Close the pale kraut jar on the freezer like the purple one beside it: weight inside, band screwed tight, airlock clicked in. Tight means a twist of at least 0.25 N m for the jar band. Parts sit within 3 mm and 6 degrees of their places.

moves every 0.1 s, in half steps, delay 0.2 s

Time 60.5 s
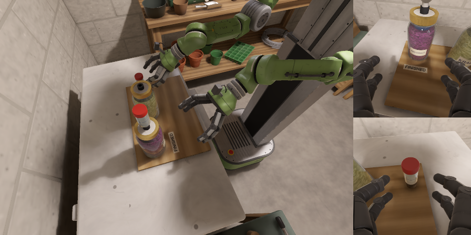C558 R466625382419557483479500598076t518454646i518546647m482546647r482454646e582589434 L510613316424554464456499590115t518565646i518435647m482434647r482565647e635576344

hold
hold
hold
R501500503
R499502502
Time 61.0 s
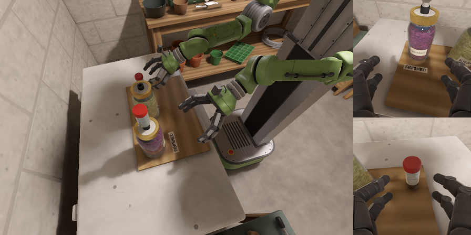C558 R465625382418555482478500598076t518454646i518546647m482546647r482454646e582590435 L510613315424554464456499590115t518565646i518435647m482434647r482565647e635576344

hold
hold
R500500500t500501500r500501500
R489504498t500507500i500494500m500494500r500506500
R476508496t500512500i500489500m500489500r500512500
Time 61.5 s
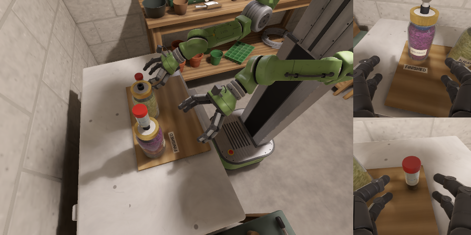C558 R465626382418555482478500598076t518454646i518546647m482546647r482454646e581590434 L510613315424554464456499590115t518565646i518435647m482434647r482565647e635576344

R469510496500498500500t500512500i500488500m500488500r500512500
R470510494t500502500i500496500m500496500r500504500
R473508494t500508499i500487498m500487498r500513498
R479504495t501500500i500499500m500499500r500501500
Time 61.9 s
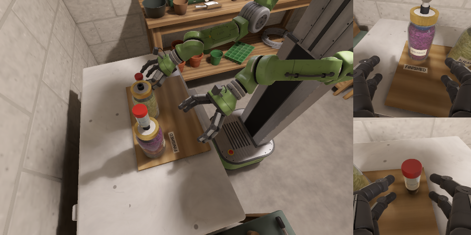C558 R460628381418555481478500597055t518465646i518536647m482536647r482464646e576590431 L510613315424554464456499590115t518565646i518435647m482434647r482565647e635576344

R488502499t500508499i500489498m500489498r500511498
Rt500499501i500503501m500502501r500497501
hold
hold
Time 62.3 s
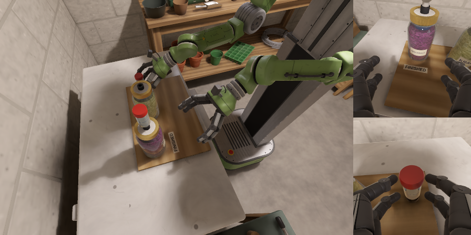C558 R455629380418555481478500597044t519469646i518529646m482529646r482471645e573589430 L510613315424554464456499590115t518565646i518435647m482434647r482565647e635576344

Rt500503500i500497500m500497500r500503500
Rt500505500i500495500m500494500r500505500
Rt500505500
Rt500505500i500495500m500495500r500505500
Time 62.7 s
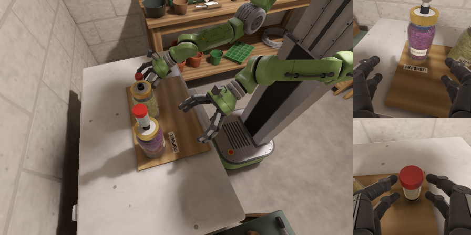C558 R455629380418555481478500597046t518469647i518531647m482531647r482469646e573589430 L510613315424554464456499590115t518565646i518435647m482434647r482565647e635576344

Rt500505500i500495500m500494500r500505500
Rt500505500i500495500m500494500r500505500
Rt500505500i500495500m500494500r500505500
Rt500505500i500495500m500494500r500505500
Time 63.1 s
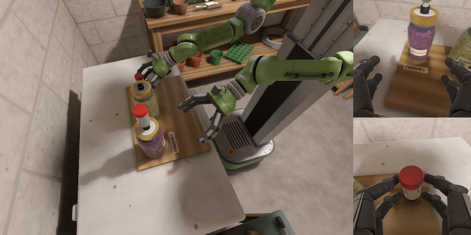C558 R455629380418555481478500597034t518476647i518525647m482524647r482475646e573589430 L510613315424554464456499590115t518565646i518435647m482434647r482565647e635576344

Rt500503500i500495500m500498500r500505500
Rt500501499i500499499m500498499r500501500
Rt500508497i500489496m500488496r500510497
Rt500515494i500479492m500478491r500519492
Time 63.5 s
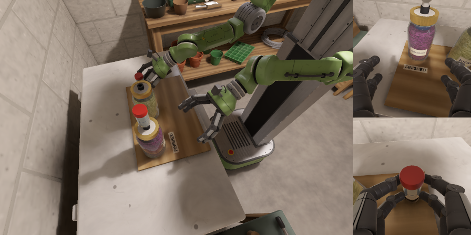C558 R455629380418555481478500597028t518479647i518522647m482521647r482479647e573589430 L510613315424554464456499590115t518565646i518435647m482434647r482565647e635576344

Rt500520492i500473488m500472487r500526488
Ri500474489r500525489
hold
Rm500474489
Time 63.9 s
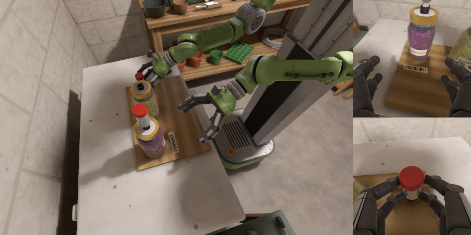C558 R456629380418555481478500597023t519481646i518520646m482518646r482481646e573589430 L510613315424554464456499590115t518565646i518435647m482434647r482565647e635576344

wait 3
R503476499
R501452498
R502430497
R503414495
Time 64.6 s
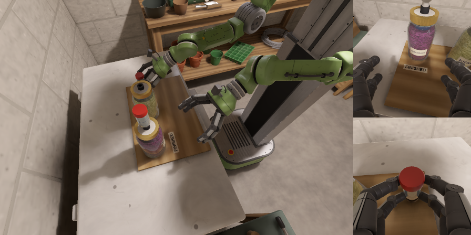C558 R455624380418555481478500597023t519481646i518519646m482518646r482481646e574589430 L510613315424554464456499590115t518565646i518435647m482434647r482565647e635576344

R505400493
R506392492
R504390491
R506392485
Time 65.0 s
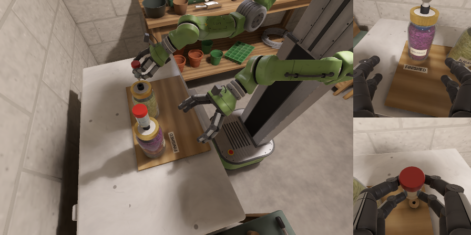C558 R456607379418555481477500597023t519481646i518519646m482518646r482481646e572585429 L510613315424554464456499590115t518565646i518435647m482434647r482565647e635576344

R512402465501494498500
R519418440501488498500
R524448419502484497500
R528478406504480498500
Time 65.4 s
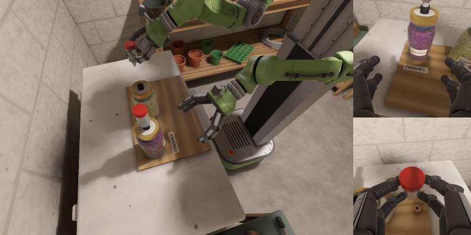C558 R458585372419555479474500597023t519481646i518519646m482518646r482481646e567579424 L510613316424554464456499590115t518565646i518435647m482434647r482565647e635576344

R531492402504478498500
R529500411502480497500
R520510439501484498500
R511518469
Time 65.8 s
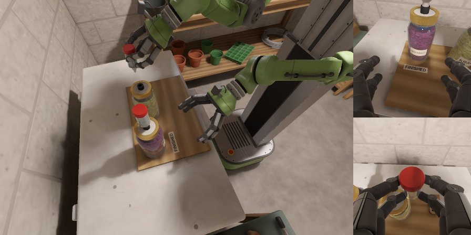C558 R464580350425558468460498591023t519481646i518519646m482518646r482481646e564576417 L510613315424554464456499590115t518565646i518435647m482434647r482565647e635576344

R507514490498496499500
R503504499
hold
hold
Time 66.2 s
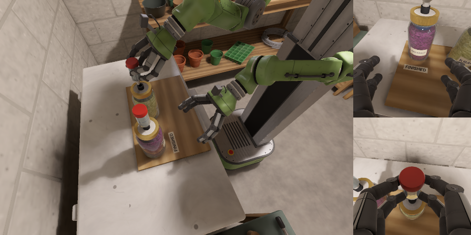C558 R466583345427558465456498590023t519481646i518519646m482518646r482481646e564576416 L510613315424554464456499590115t518565646i518435647m482434647r482565647e635576344

hold
R503502502501500498500
R505508503
R504508505501500498500
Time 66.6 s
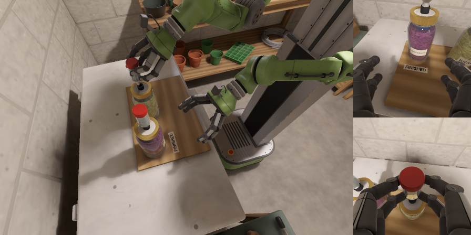C558 R466584345427559465456498590023t519481646i518519646m482518646r482481646e564576416 L510613315424554464456499590115t518565646i518435647m482434647r482565647e635576344

R502510504
R502510501
R502510501
R502510501
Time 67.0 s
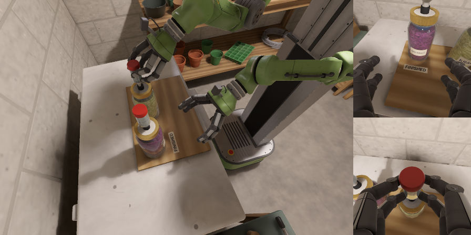C558 R466586346427560466456498590023t519481646i518519646m482518646r482481646e564577416 L510613315424554464456499590115t518565646i518435647m482434647r482565647e635576344

R502512501
R502510501
R502508501
hold
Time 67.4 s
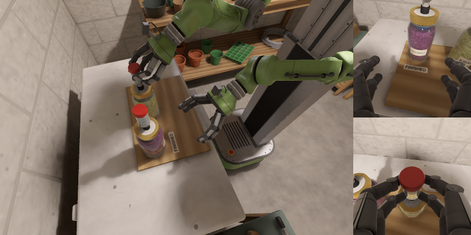C558 R466588346427560466456498590023t519481646i518519646m482518646r482481646e564578417 L510613315424554464456499590115t518565646i518435647m482434647r482565647e635576344

hold
hold
R502508501
R502512501500500500500
R502518501
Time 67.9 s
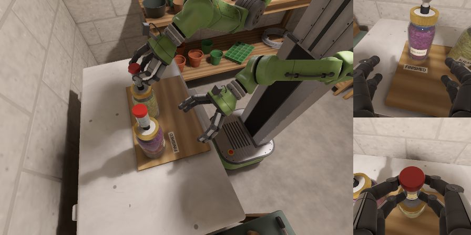C558 R466589346427559466456498590023t519481646i518520646m482518646r482481646e565578417 L510613315424554464456499590115t518565646i518435647m482434647r482565647e635576344

R502524501
R502530501
R502536501
R502540501
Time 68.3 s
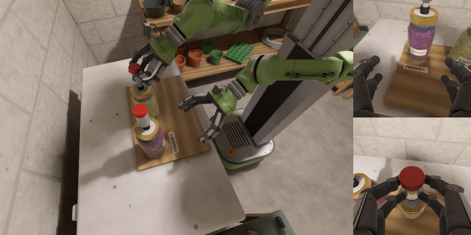C558 R466589346426558465456498590023t519481646i518520646m482518646r482481646e565578417 L511613316424554464456499590115t518565646i518435647m482434647r482565647e635576344

R500544500
R500544500
hold
R499532502
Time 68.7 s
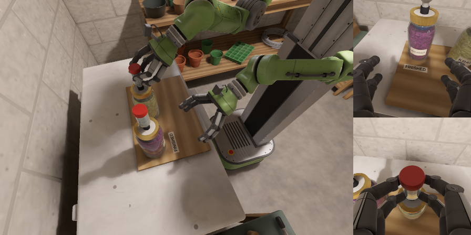C558 R466589346426557465456498590023t519481646i518520646m482518646r482481645e565579417 L511613316424554464456499590115t518565646i518435647m482434647r482565647e634576344

R499520502
R500508500
R502500501
R502496501
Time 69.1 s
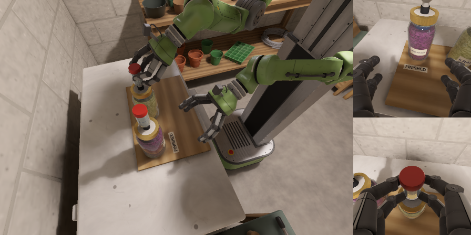C558 R466589346427559465456498590023t519481646i518520646m482518646r482481645e565578417 L510613315424554464456499590115t518565646i518435647m482434647r482565647e635576344

R502496501
R502496501
hold
hold
hold
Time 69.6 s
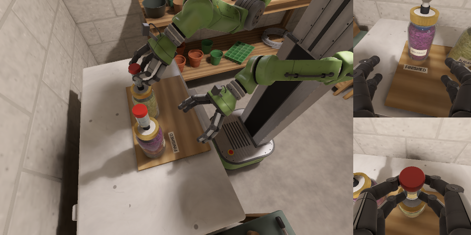C558 R466589346427560466456498590023t519481646i518520646m482518646r482481646e564578417 L510613315424554464456499590115t518565646i518435647m482434647r482565647e635576344

Rt500513495i500481493m500480492r500519493
R503498502t500505499i500493498m500493498r500507498
R505498503t500499500i500501500m500501500r500499500
R508498506t500499500i500501500m500501500r500499500
R524496511t500499500i500501500m500502500r500499500
R540494520t500498500i500501500m500502500r500498500
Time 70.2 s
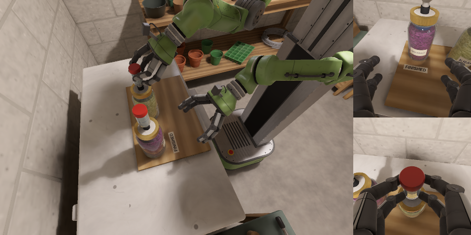C558 R467589346427559466456498590027t519479646i518522647m482520647r482479646e565578417 L510613315424554464456499590115t518565646i518435647m482434647r482565647e635576344

R550492530t500495500i500505500m500507500r500495500 L503498502
R556492538500502500500t500487499i500512499m500513500r500488500
R553494553499504502500t499481499i500519499m500517500r500484500
R545500569499508502500t499483500i500517500m500517500r500483500
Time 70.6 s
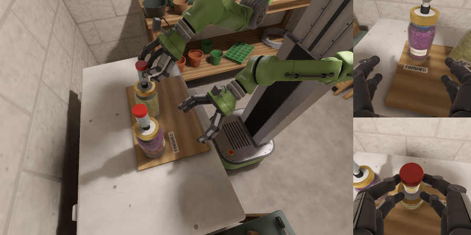C558 R476587352427559466456498590038t519473646i518527646m482526647r482474646e572580423 L510613315424554464456499590115t518565646i518435647m482434647r482565647e635576344

R533506583497512501500t500491500
R524510589497514501500
R519510588499512502500i500501500
R519508578500512500500
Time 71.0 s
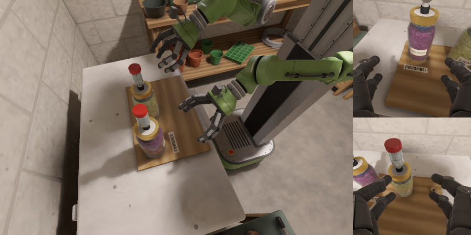C558 R484588368424558470463499593070t519457646i518543646m482542647r482459646e584582435 L510613315424554464456499590115t518565646i518435647m482434647r482565647e635576344

R514506561500510500500m500501500
R509504543499508502500
R507502522
R503500507
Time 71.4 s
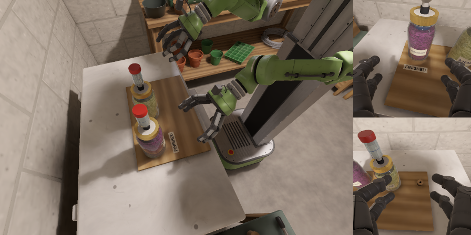C558 R487589383422557475469500595070t519457646i518543646m482543647r482458646e592583442 L510613316424554464456499590115t518565646i518435647m482434647r482565647e635576344

R500500500
hold
hold
hold
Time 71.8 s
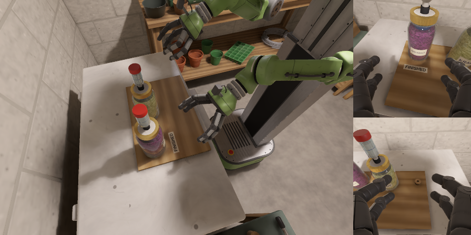C558 R487589383422557475470500595070t519457646i518543646m482543647r482458646e592583442 L510613315424554464456499590115t518565646i518435647m482434647r482565647e635576344

hold
hold
hold
hold
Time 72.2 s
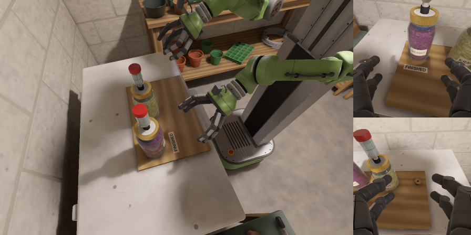C558 R487589383422557475470500595070t519457646i518543646m482543647r482458646e592583442 L510613316424554464456499590115t518565646i518435647m482434647r482565647e635576344

hold
hold
hold
hold
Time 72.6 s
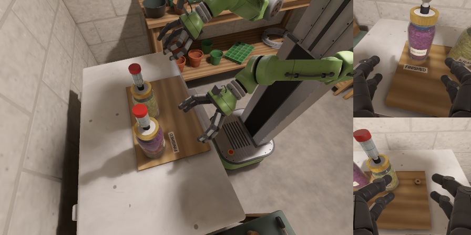C558 R487589383422557475470500595070t519457646i518543646m482543647r482458646e592583442 L510613316424554464456499590115t518565646i518435647m482434647r482565647e635576344

done
